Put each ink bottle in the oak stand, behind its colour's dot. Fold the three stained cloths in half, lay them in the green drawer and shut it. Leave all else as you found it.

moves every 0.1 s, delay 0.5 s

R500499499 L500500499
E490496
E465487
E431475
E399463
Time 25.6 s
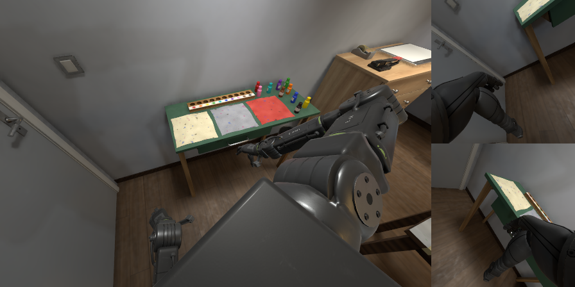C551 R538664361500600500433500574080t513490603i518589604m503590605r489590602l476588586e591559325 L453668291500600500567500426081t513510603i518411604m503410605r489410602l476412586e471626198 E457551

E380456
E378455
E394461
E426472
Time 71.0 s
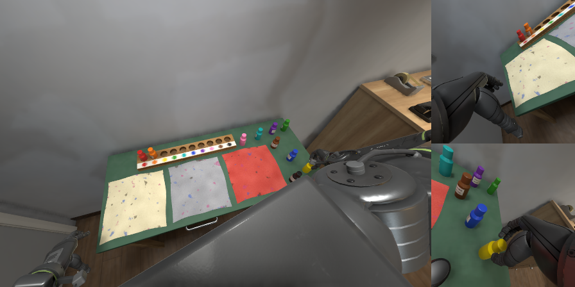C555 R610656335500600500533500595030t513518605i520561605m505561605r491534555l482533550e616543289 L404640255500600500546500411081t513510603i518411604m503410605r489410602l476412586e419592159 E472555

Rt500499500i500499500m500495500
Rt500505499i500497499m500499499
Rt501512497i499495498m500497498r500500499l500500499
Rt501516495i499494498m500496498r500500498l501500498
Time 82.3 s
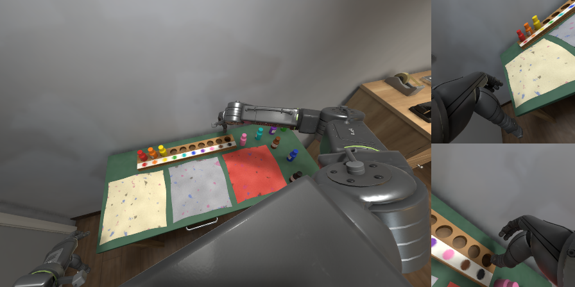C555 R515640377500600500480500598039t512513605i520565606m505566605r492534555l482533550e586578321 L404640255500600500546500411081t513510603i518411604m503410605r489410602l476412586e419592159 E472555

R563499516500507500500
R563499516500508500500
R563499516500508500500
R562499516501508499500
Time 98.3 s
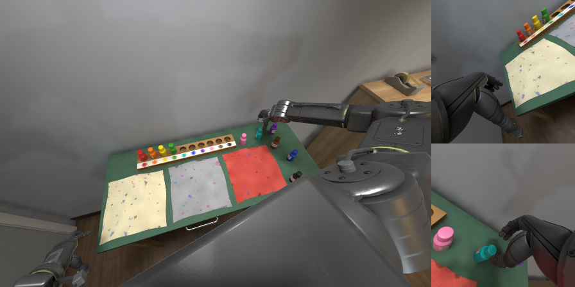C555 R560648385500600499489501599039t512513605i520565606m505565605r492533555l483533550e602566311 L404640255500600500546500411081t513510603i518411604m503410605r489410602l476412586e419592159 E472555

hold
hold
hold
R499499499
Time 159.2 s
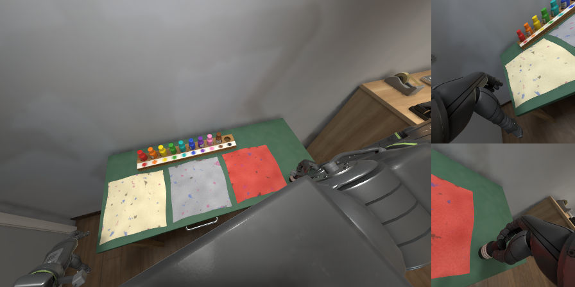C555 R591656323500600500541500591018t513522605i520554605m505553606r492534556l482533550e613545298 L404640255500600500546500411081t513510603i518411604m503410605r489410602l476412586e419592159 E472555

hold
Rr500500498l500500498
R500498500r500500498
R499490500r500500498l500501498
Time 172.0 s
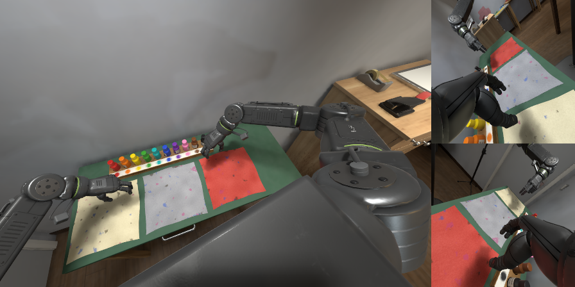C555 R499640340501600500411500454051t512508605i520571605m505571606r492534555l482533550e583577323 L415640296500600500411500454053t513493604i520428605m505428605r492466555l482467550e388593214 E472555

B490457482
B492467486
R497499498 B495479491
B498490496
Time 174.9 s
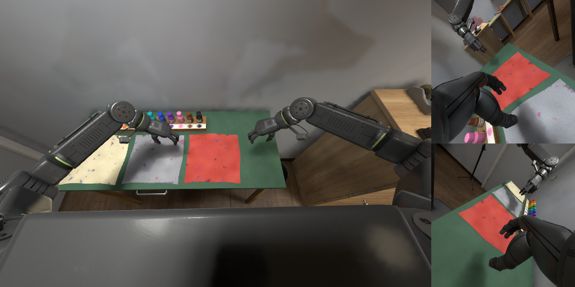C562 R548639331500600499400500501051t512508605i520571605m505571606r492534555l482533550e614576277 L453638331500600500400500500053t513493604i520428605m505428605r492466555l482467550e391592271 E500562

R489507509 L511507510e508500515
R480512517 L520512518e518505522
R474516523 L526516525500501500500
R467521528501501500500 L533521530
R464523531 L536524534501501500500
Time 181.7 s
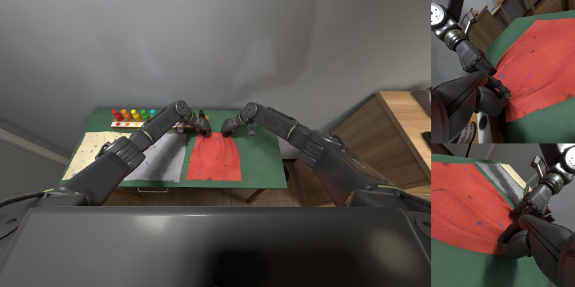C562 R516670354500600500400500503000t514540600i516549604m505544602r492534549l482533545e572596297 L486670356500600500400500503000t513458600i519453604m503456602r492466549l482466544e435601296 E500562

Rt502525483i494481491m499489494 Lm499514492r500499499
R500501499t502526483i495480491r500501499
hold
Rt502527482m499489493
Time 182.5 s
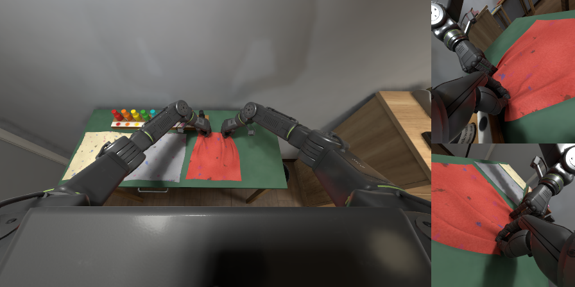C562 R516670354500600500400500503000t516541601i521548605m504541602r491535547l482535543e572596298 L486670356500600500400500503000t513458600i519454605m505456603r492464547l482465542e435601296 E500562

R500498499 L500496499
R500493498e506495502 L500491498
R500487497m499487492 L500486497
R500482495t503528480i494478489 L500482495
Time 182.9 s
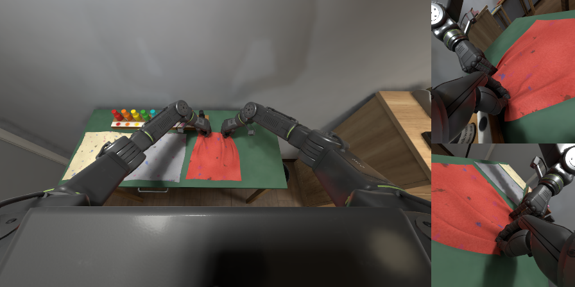C562 R516670355500600500400500503000t516541601i521548606m505541602r492536547l482535543e572596298 L486670356500600500400500503000t513458600i519454605m505456603r492464547l482465542e435601296 E500562

R501480493 L499480493
R501478491 L499478490
R500478488t502529480 L499478488e481497496
R499478485 L500478485
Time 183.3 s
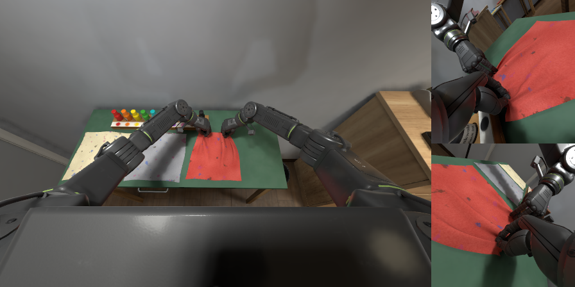C562 R516668354500600500400500503000t516542601i521548606m504541603r492536547l482535543e574594297 L486668355500600500400500503000t513458600i519454605m505456603r492464547l482465542e433601295 E500562

R499479482 L500479483
R499480479 L499480480
R500482477 L499482478
R500484476 L499484476
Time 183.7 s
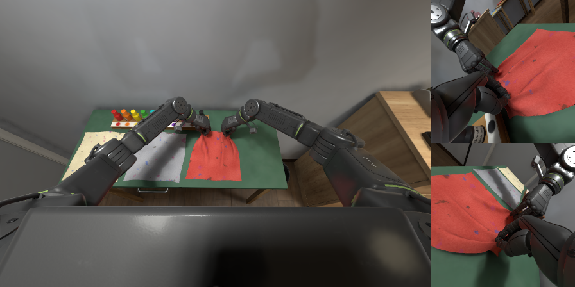C562 R516660352500600500400500503000t516542602i521548606m505541603r492536547l482535543e581592297 L486660353500600500400500503000t513458600i519454605m505456603r492464547l482465542e427601293 E500562

R499487477 L499487476
R499489478e513494495 L499490477
R499492479e511495495 L499492479
R500494481e510496495 L500494481
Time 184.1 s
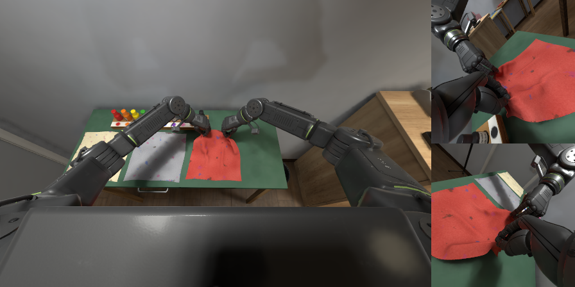C562 R516653345500600500400500504000t516542602i522548606m505541603r492536547l482535543e588589295 L486653346500600500400500503000t513458600i519454605m505456603r492464547l482465542e419600290 E500562

R500496487 L500496487
L500498493
hold
R500500499
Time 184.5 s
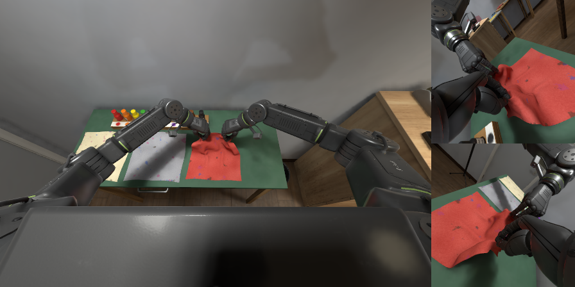C562 R515649337500600500400500503000t516542602i522548606m505541603r492536547l482535543e593587292 L485649339500600500400500503000t513458600i519454605m505456603r492464547l482465542e414600286 E500562

hold
R500499498 L500499498
R500498493504500500500 L500498493504500500500
R500497487508500500500 L499497487508500500500
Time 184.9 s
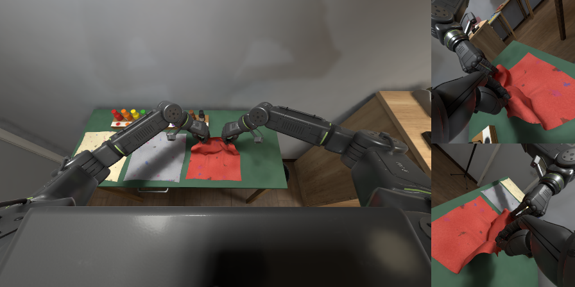C562 R515649334500600500400500503000t516542602i522548606m505541603r492536547l482535543e595587292 L485648336500600500400500503000t513458600i519454605m505456603r492464547l482465542e412601285 E500562

R500496481511500500500 L499496481511500500500
R499496477513500500500 L499496478513500499500
R499497476514500500500 L499497476514500499500
R499498475515500500500 L499499475515500499500
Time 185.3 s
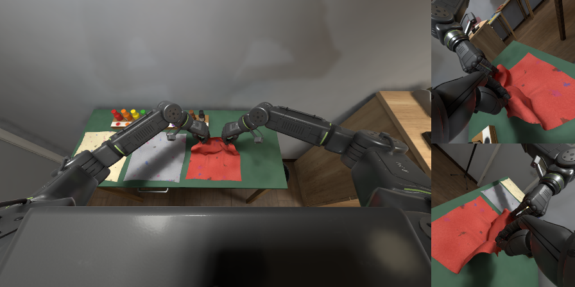C562 R516648334500600501400500503000t516542602i522548606m505541603r492536547l482535543e595587291 L485648335500600501400500503000t513458600i519454605m505456603r492464547l482465542e412601284 E500562

R499500474516500500500 L499501474516500500500
R500503473516500499500 L499502474517500500500
R500505473517500499500 L499504473517501499500
R499507474517500499500 L499507473517501499500
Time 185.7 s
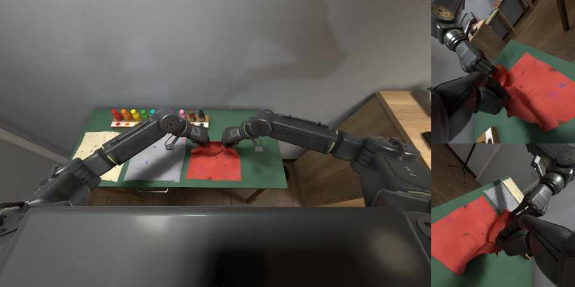C562 R515647328501599516400500504000t516542602i522548606m505541603r492536547l482535543e601587286 L485647329501599516400500503000t513458600i519454605m505456603r492464547l482465542e405601278 E500562

R499509475518500500500 L498509474518500499500
R500511476518500500500 L499511476518500499500
R500512478518500500500 L499513478518500499500
R500514480518500499500 L500514480518500500500
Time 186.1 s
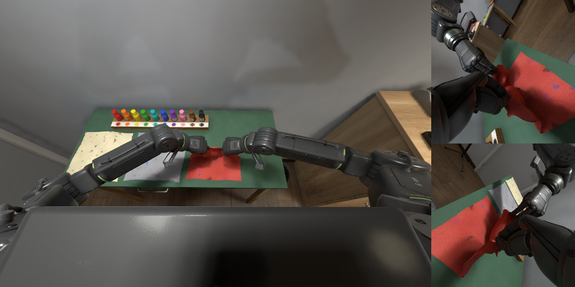C562 R515648320502594535400500504000t516542602i522548606m505541603r492536547l482535543e605591277 L485648321501594535400500503000t513458600i519454605m505456603r492464547l482465542e400602267 E500562

R500516482518500499500 L499516482518500500500
R500517484518500499500 L499517484517500500500
R500518487518500499500 L499518487517500500500t505475483m499516491
R500518489517500499500 L499518489517500500500
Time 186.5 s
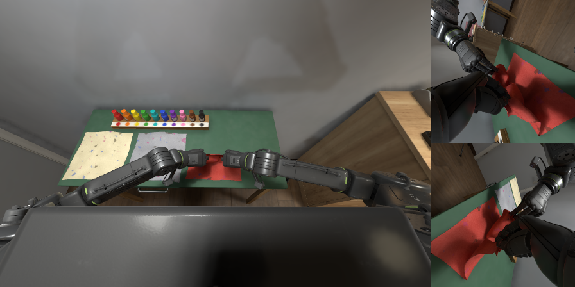C562 R515652312502584554400500504000t516542602i522548606m505540603r492536547l482535543e606597265 L484651313503584554400501504000t513458600i519454605m505456603r492464547l482465542e397604255 E500562

R500518492516500499500 L499518492516500500500
R500517494515500499500t502530479 L499518493515500500500i496520490
R500517496515500500500t504520485i495484492m499494497e484513466 L500518496514500500500
R501516497513500500500e482512466 L500517497513500499500
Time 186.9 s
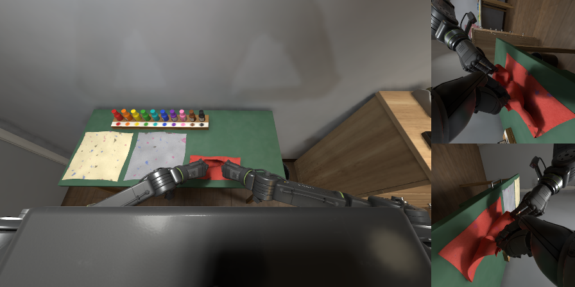C562 R515657307503571570400500504000t516542602i522548606m505540603r492536547l482535543e604604252 L484657309503571570400500504000t513457600i519454605m505455604r492464547l482465542e399607241 E500562

R501512498509500499500e485508474 L500512499509500500500
R501506499505500499500t504520485i495485492e491504485 Lt505474482
Re497501495
hold
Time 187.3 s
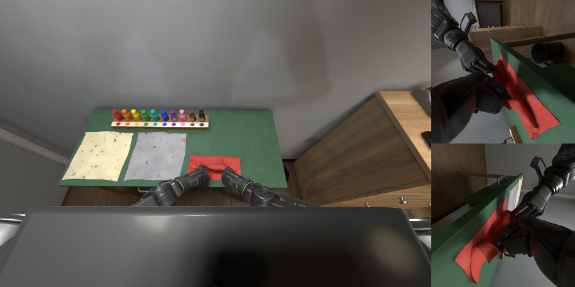C562 R515663306503557582400500504000t514551598i520541603m504534599r492536547l482535543e599609240 L484663307503557582400500504000t513457600i520454605m504455604r492464547l482465542e405611229 E500562

hold
Rm499494496 Lm499516490
hold
hold
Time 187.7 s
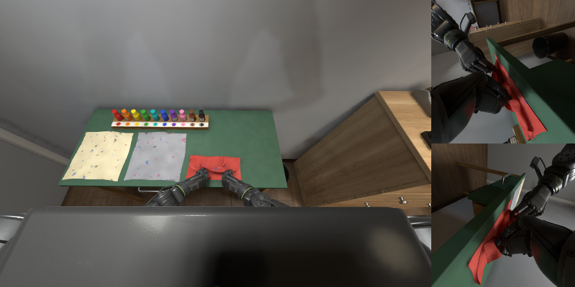C562 R515666306503550587400500504000t514550598i520540604m504533599r492536547l482535543e595611233 L484666307504550587400500504000t513457601i520455605m504455604r492464547l482465542e410612225 E500562

hold
L500500500i495519490
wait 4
R501500499 L499500499
R502500499t503512492i496490495m500498499r500500501l500500501 L497500499t503482489i496514493m499512493r500501501l500500501
R503500498t500492503i499502500m501510504r500499502l501499505 L496500499t500500499i498503498m500502498r500501503l501502504
R503500498t499483506i500505502m501512506r500498507l500499504 L496500498t499512504i499498500m501497501r500502507l501502507
R504500498t499476506i500512502m501517505r500499504l500499505 L497500498t499520504i499491500m501491501r500501505
R504500499t499482506i500506501m501511505l500499503 L497501498t499517504i499497500m501495501
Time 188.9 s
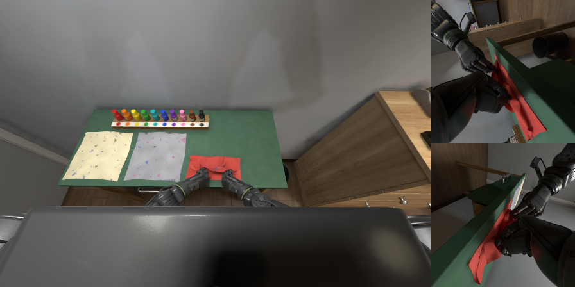C562 R515666306503550587400500504000t514551598i520540603m504533599r492536547l482535543e595611233 L484666307504550586400500504000t514457601i521455605m505455604r492464547l482465542e410612225 E500562

R504500499t499477506i500511501m501517505r500500502 L497501499t500514501i500493500m500492500r500500502
R504500499t499481507i500508502m501514506 L496501499t500503500i500498500m500498500l500500501
R503500498t499475507i501512502m501518506l500500501 L496500499t500505500i500493500m500494500r500500502
R503500498t499479507i501508502m501515507r500500501 L496500498t500501500i500497500m500498500
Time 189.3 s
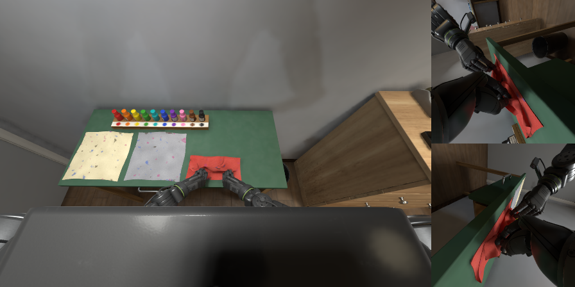C562 R516666305503550586400500504000t514548598i520542604m504536600r492535552l482534547e596611232 L482666307504550586400500504003t513466603i520451605m505451605r492466553l482467548e409612224 E500562

R503500498t499474507i500513502m501519507 L496500498t500506500i500493500m500493500
R504500498t498483505i500504502m501511506r500499501 L496500499t500502500i500498500m500498500
R504500498t499490501i499506501m500508501 L497500499t500507500i500494500m500493500
R503500499t500496500i500502500m500503500 L497500499t500502500i500498500m500498500
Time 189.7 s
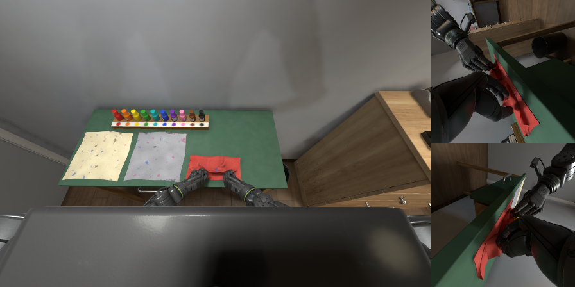C562 R518666305503550587400500504000t514547597i520544603m504538598r492534554l482533550e596610231 L481666306504550586400500504020t513478604i520445605m505445605r492466555l482467550e408611224 E500562

R503500499t500492500i500508500m500508500 L497500498t500507500i500493500m500493500
R503500499t500489500i500511500m500511500 L497500499i500495500
L498500499
R501500499
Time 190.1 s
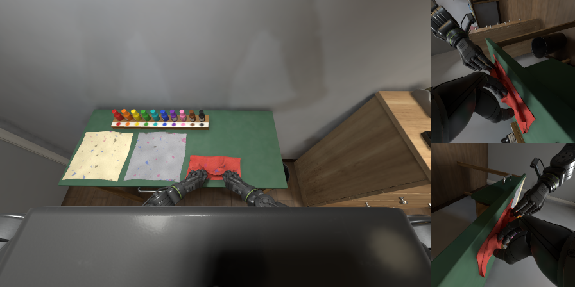C562 R519666304503550587400500504018t512524604i520555606m505555605r492534555l482533550e597610230 L480666306504550586400500504030t512482605i520439605m505439605r492466555l482467550e408611223 E500562

hold
hold
hold
R501495494 L498495494
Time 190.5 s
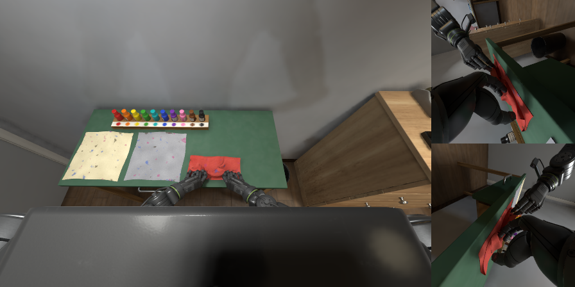C562 R520666304503550587400500504040t512513604i520566606m505566605r492534555l482533550e597609230 L479666306504550586400500504043t512488605i520433605m506432605r492466555l482467550e407610223 E500562

R503490488 L497490488
R505486484 L495485484
R507484485499500500500t500499500 L493484486499499499500
R508486491495502502500 L493486491495497498500
R508489498490504503500i500501500m500501500 L493489497491495497500t500501500i500499500m500499500
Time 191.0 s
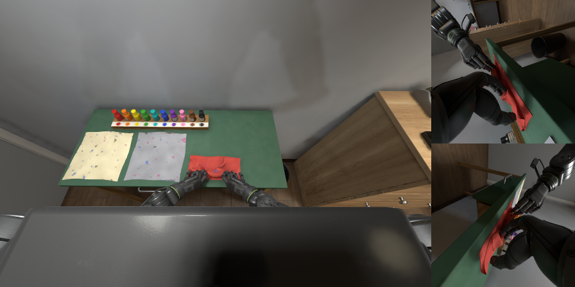C562 R520666303503550587400500504043t512511604i520567605m505568605r492534555l482533550e597609229 L479666305504550586400500504044t512489605i520433605m506432605r492466555l482467550e407610223 E500562

R510490505486506504500 L492490504486493497500
R512490509483507504500t500499500i500501500 L490490508483492496500t500501500i500499500
R514490511482508505500 L489489510482491495500
R514490512481508505500t500499500i500501500m500501500 L488489510481491495500t500501500i500499500m500499500
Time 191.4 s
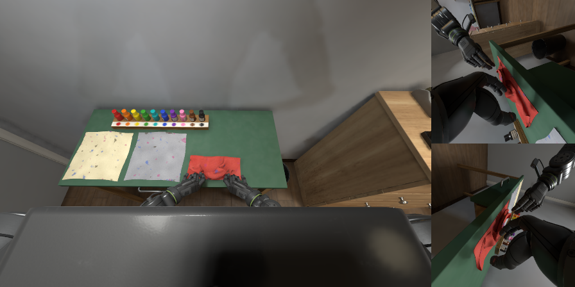C562 R522661299504552586400500504044t512511604i520568605m505568605r492534555l482533550e602605228 L476661301503552585400501503044t512489605i520433605m506432605r492466555l482467550e403606219 E500562

R515490512481508505500 L487489510481491495500
R515489512481508505500t500499500i500501500m500501500 L487490511481491496500t500501500i500499500
R515490512481509506500 L487490511481491495500t500501500i500499500
R515490512481509506500t500499500i500501500m500501500 L487490511481491495500t500501500i500499500m500499500
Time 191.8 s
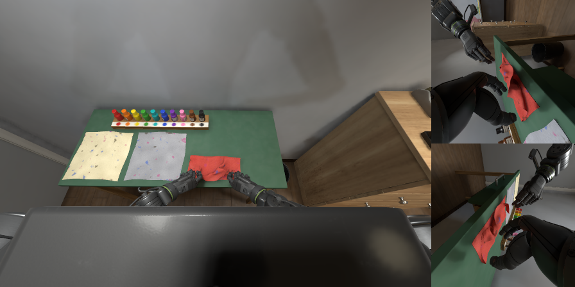C562 R526658300507567574401496513046t512510604i520568605m505569605r492534555l482533550e608600236 L473658302498567574400505493046t512490605i520432605m506431605r492466555l482467550e398603224 E500562

R515490512481509506500t500499500 L486489511481491495500t500501500i500499500
R515490512481508505500t500499500i500501500m500501500 L486490512481491496500t500501500i500499500m500499500
R516490512481508505500t500499500 L486490512481491496500
R516490512482508505500t500499500i500501500m500501500 L486490512481491495500t500501500i500499500m500499500
